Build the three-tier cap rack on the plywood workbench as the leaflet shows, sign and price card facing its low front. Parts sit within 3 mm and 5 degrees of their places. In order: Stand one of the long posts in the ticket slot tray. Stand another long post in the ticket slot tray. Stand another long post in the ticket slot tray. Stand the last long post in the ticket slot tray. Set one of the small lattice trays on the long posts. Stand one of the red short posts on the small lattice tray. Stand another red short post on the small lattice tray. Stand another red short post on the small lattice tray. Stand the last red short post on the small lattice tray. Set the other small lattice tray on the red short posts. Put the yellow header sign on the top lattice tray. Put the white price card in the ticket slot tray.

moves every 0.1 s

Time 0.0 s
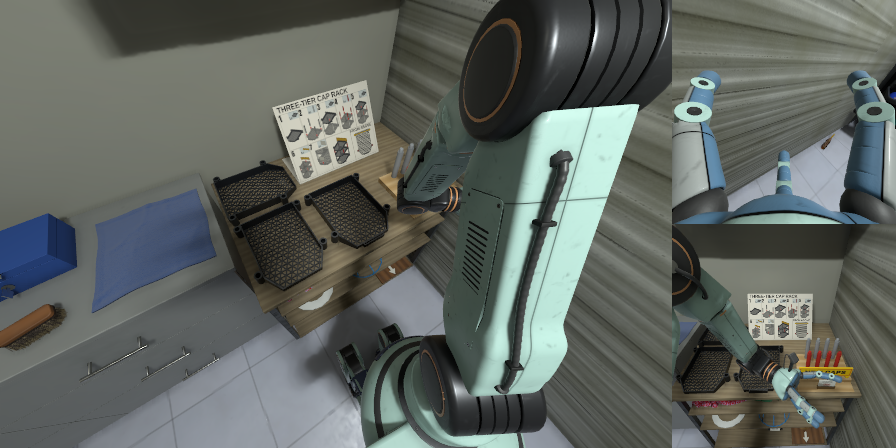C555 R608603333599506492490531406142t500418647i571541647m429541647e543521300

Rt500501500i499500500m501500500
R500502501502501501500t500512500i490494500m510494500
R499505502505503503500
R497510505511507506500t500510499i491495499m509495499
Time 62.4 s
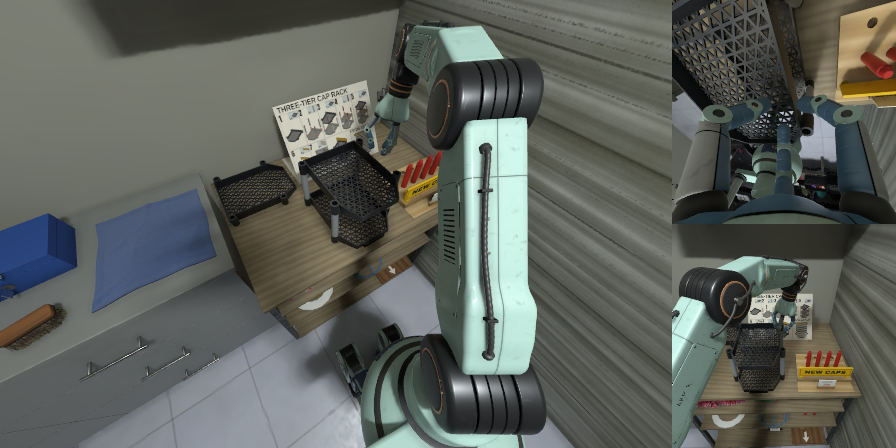C555 R536611399483597484596513476035t500475647i522513647m478512647e546540322

R515469506504469496500
R519475507504469496500
R523482507504469495500
R525487508505469495500
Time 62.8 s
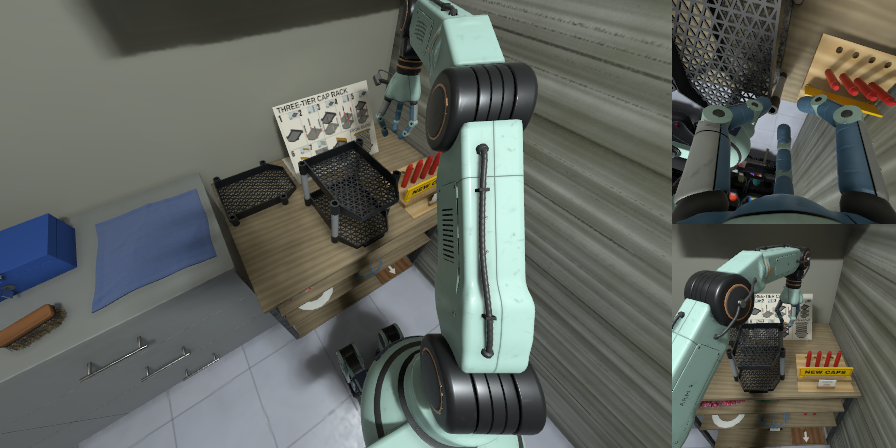C555 R545599402497599486597506523035t500475647i522513647m478512647e546541323

R525493509505469495500
R526498509505469495500
R526504508505469495500
R525508508505468495500
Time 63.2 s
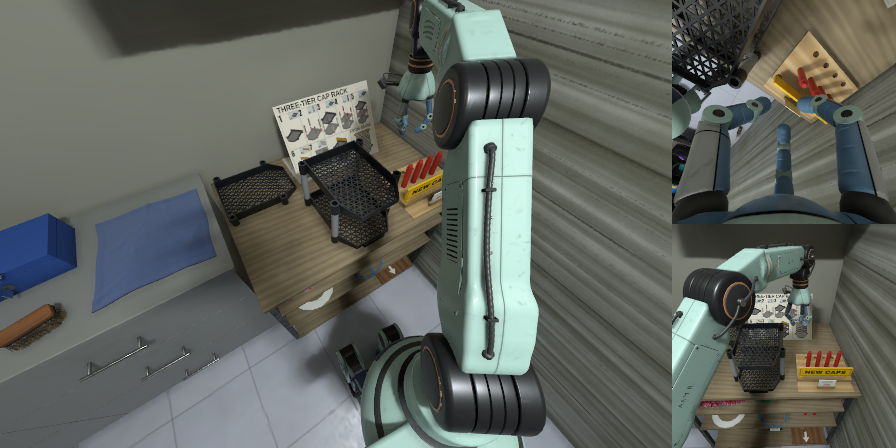C555 R557598406508599494577497564035t500475647i522513647m478512647e548540322

R522512507505469495500
R520517506505469495500
R517520505505469495500
R516523504505468495500
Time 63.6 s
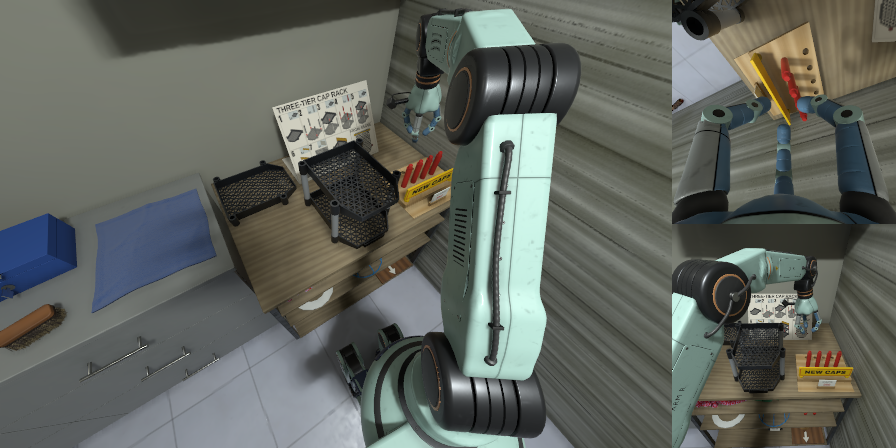C555 R566606409516598508533487593035t500475647i522513647m478512647e549535318

R513525503505469495500
R510528502505469495500
R507530501505469495500
R505533501505469496500
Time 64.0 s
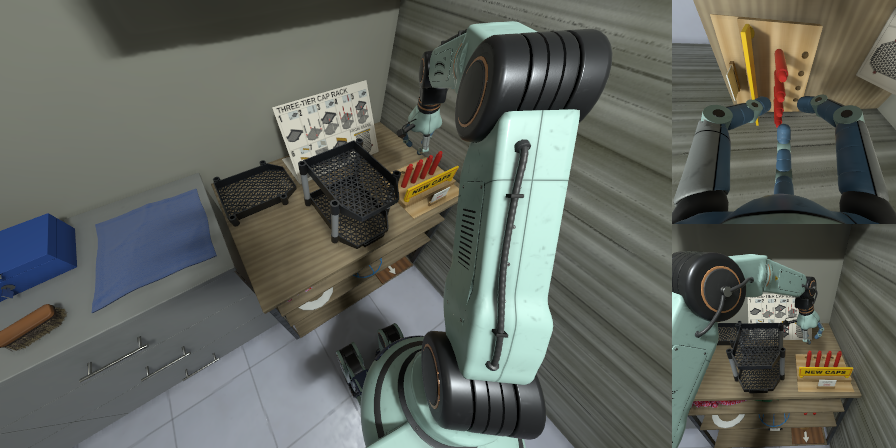C555 R570619410515596522486480597035t500475647i522513647m478512647e550531314

R503534500505471496500
R502534499505473496500
R501528499503479497500
R500518500502487498500
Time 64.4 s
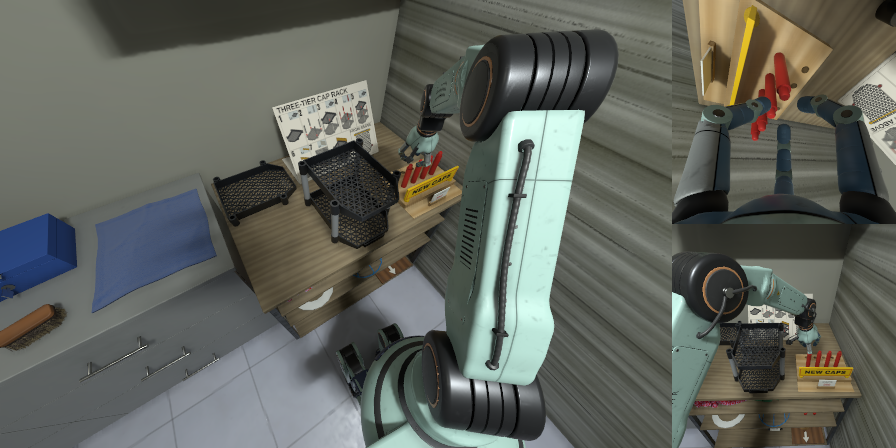C555 R571632410510594532452476585035t500475647i522513647m478512647e551531314

R500509500501494499500
R500503500
hold
R500500500500500500500
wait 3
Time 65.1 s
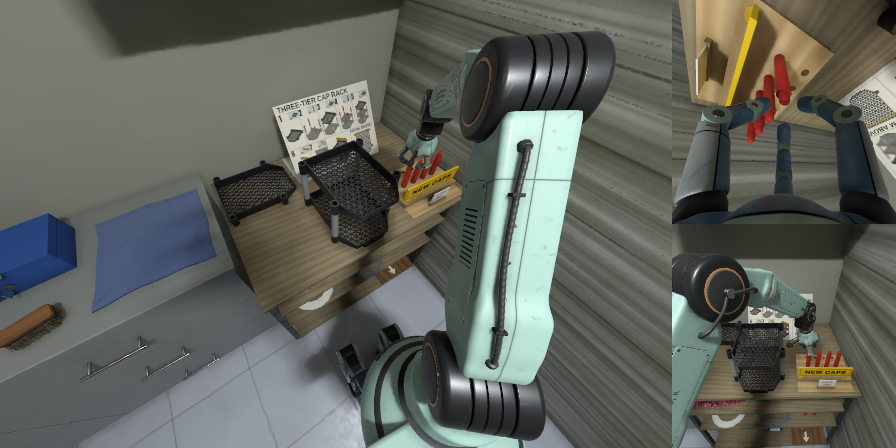C555 R571634410510594533449476583035t500475647i522513647m478512647e552532315

R500506503
R501513506
R501523506
R501528505i499499500m502499500
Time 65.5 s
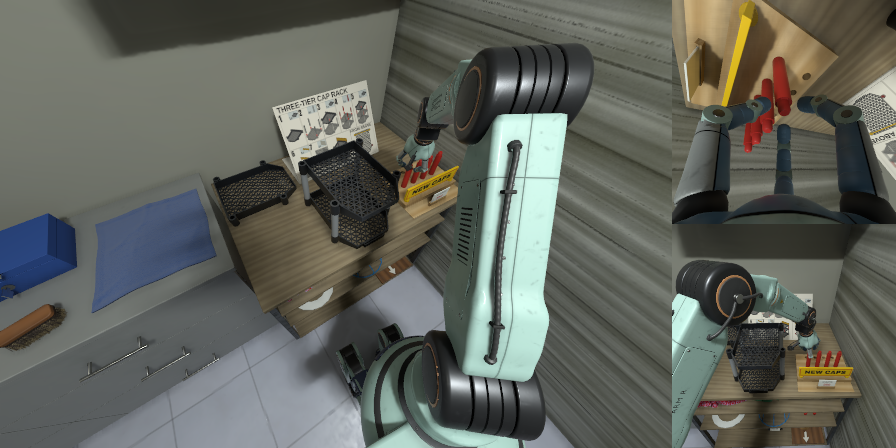C555 R571641412510594533449476583035t500475647i522513647m478512647e552535318

R501525503t500504499i495497498m506497498
R500517501t500501500i499500500m501500500
R500508499500499500500t500503499i496498499m504498498
R500503499t500500501i501500501m498501501
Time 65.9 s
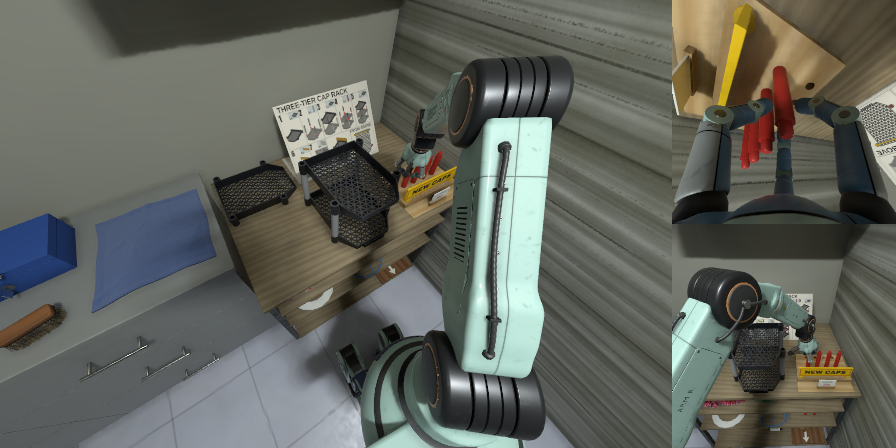C555 R571647413509594533449476582028t500477646i519511646m482511646e553539321

R500500500
Rt500504501i497498501m502498501
Rt500505500m504498500
Rt500506500i495498500m505497500
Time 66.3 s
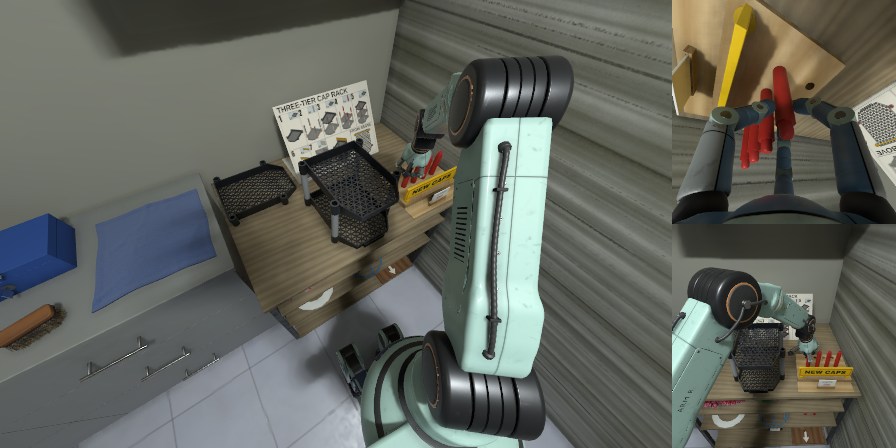C555 R571647413509594533449476582024t500480647i518510647m483510647e553539321

Rt500506500i495497500m505497500
Rt500501500i499499500m505497500
Rt500504498i495497498m504498498
Rt500507496i491494495m508496495
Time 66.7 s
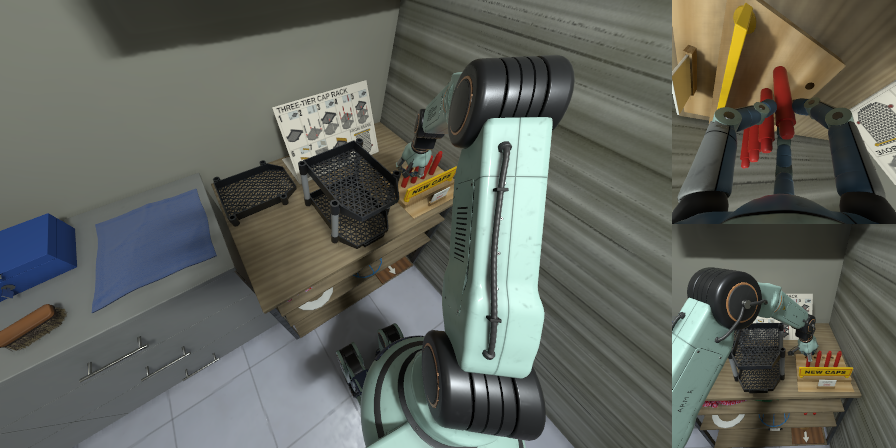C555 R571647413509594533449476582020t500482647i517510648m485509647e553539321

Rt500510495i487492493m511494493
hold
hold
R500493500
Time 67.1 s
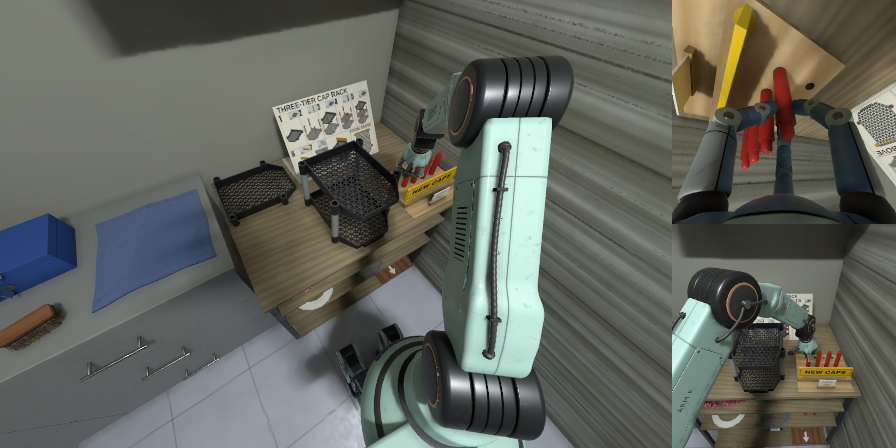C555 R571647413509594533449476583018t500483647i516509647m486508646e553539321

R500484500
R499470500
R497458501500498500500
R491452501500497500500
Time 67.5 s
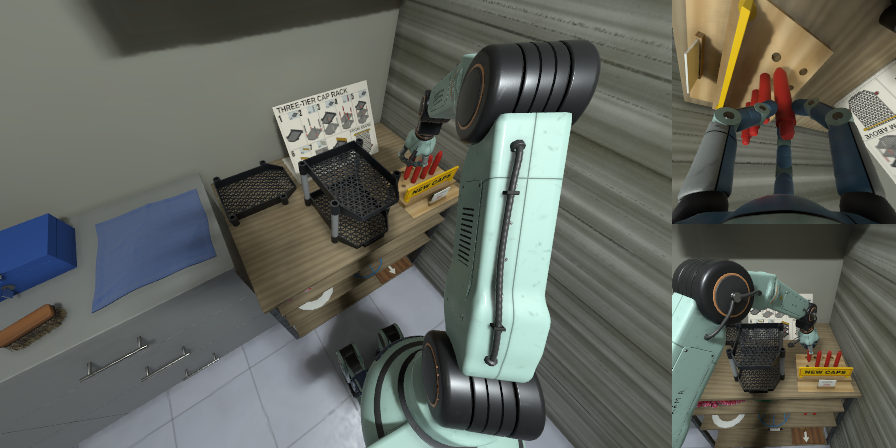C555 R570633413509594533447476582018t500483647i516509647m486508646e552534317

R484450501500496500500
R477451501500495500500
R473453501500495500500
R470458500499495500500
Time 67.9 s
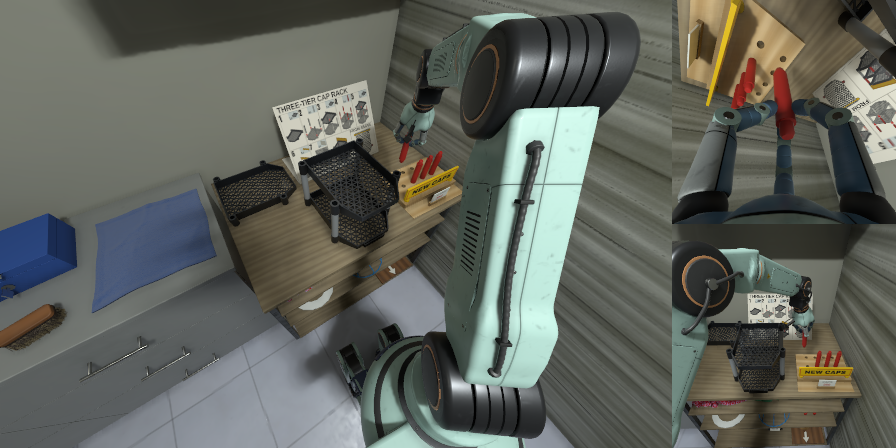C555 R562614414507594534443476578018t500483647i516509647m486508646e549527310

R467460497499495500500m509495495
R463462494500495501500
R461466491500495501500
R459471488499495500500
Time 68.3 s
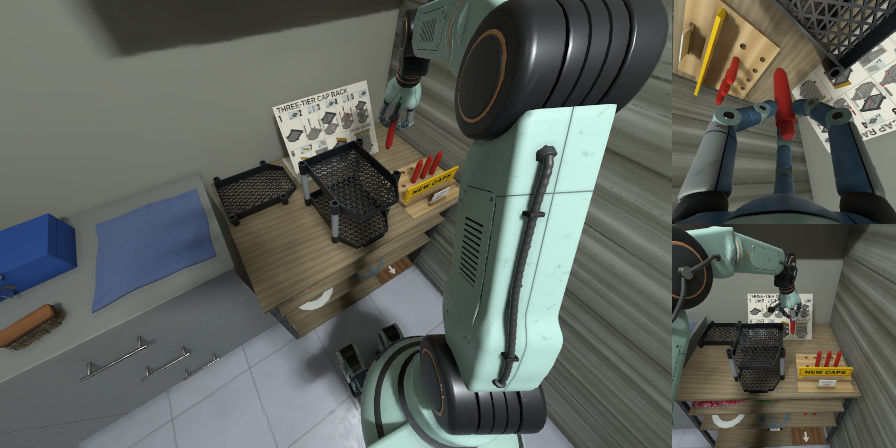C555 R544596411504594534436476573018t500483647i516509647m486508646e544523304

R457475486499495500500
R454478483499495500500
R454483482499495501500
R452487482499495501500
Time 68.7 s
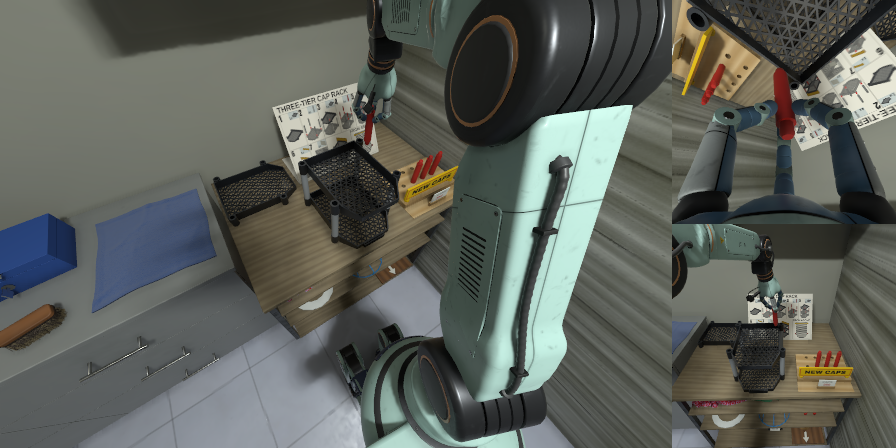C555 R524587404501594533431477569018t500483647i516509647m486508646e539520298

R451492483498495500500
R449496485498495500500
R449500486498496500500
R449503488499496500500i488491493m509495496
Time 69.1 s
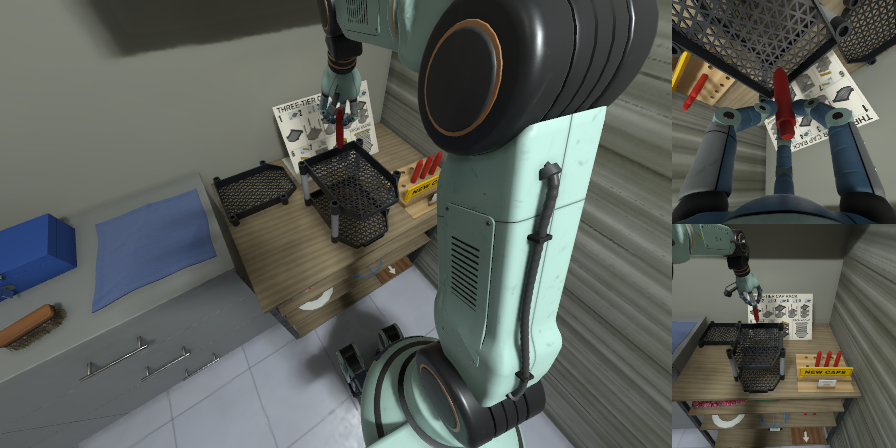C555 R502586397500595531427479565018t500483647i516509647m486508646e533519296

R449505490499496501500
R450509492498497501500
R455510494499497501500
R465509496
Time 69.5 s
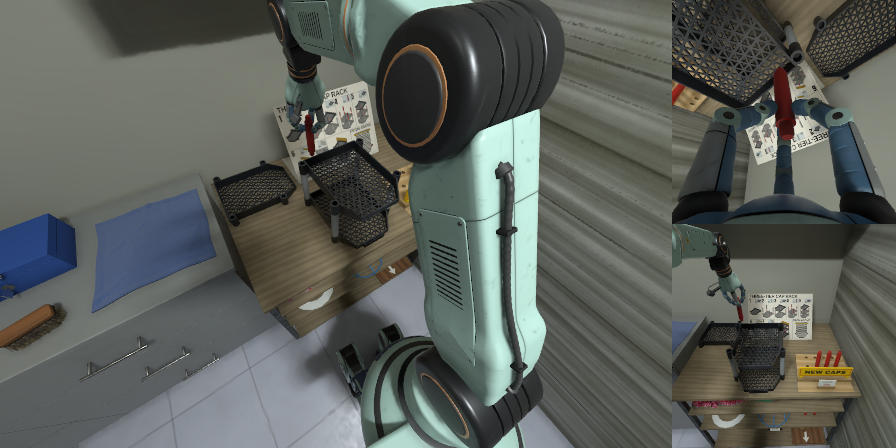C555 R483589394498596529424480562018t500483647i516509647m486508646e525523298

R476507497500499500500
R485506499499499500500
R489505500
R494503500
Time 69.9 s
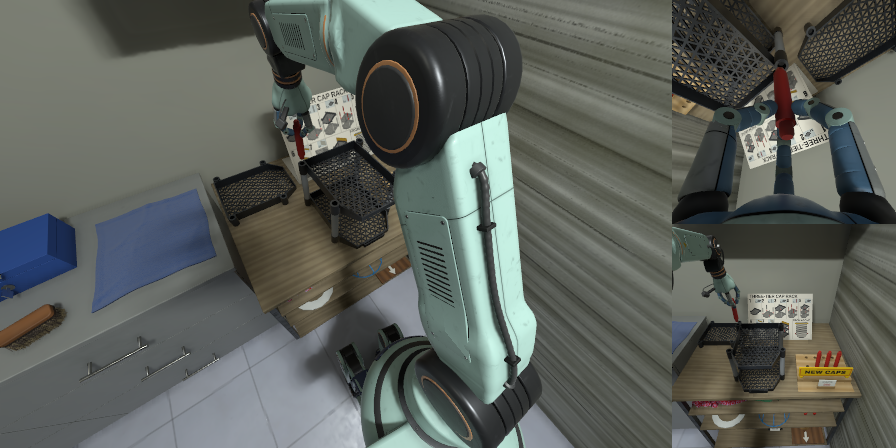C555 R474592393498596528423480561018t500483647i516509647m486508646e521526301

hold
hold
hold
hold
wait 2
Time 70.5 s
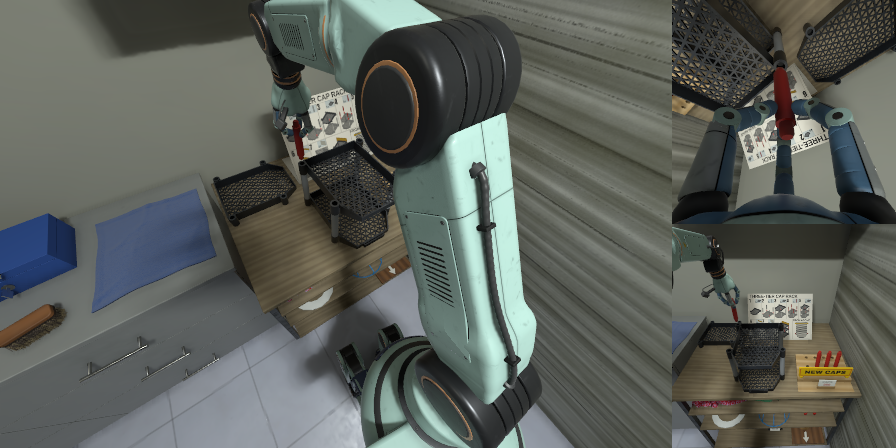C555 R474592393498596529423480561018t500483647i516509647m486508646e521526301

R499505503
R498509506
R498512505
R500512501
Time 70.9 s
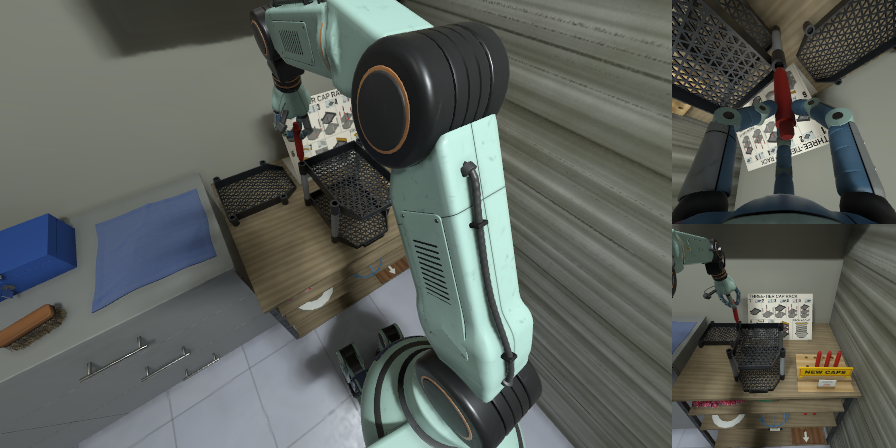C555 R474595395498596529423480561018t500483647i516509647m486508646e520528302

R500510499
R500507500
R500507500
R501508500
